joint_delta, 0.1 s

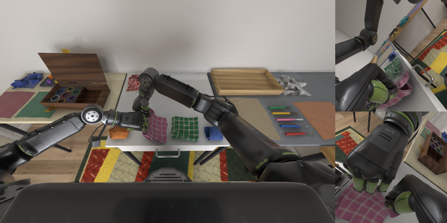R joints 62 -2 -67 76 67 -88 -20, 417 110 865, -7 -31 -95, -2 95 -31, 0, tips 15 37 126, 20 51 126, 4 50 126, -12 47 121, -27 48 109. L joints 28 62 -48 125 97 -46 -57, 332 114 868, 16 -31 -94, 5 95 -30, 0, tips 14 -36 125, 20 -49 125, 5 -49 127, -12 -47 122, -27 -49 109. Torso joints 401. Base. Head 0 55. Camera 94 3 1363, 57 0 -82, 0 -100 0

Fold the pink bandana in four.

R524475435445533563500500t502524491i499489496m501495497r500501500l500501500 L460524510469552513410500t504479492i500510497m500507497r500500500l500500500 B500500500 E499500
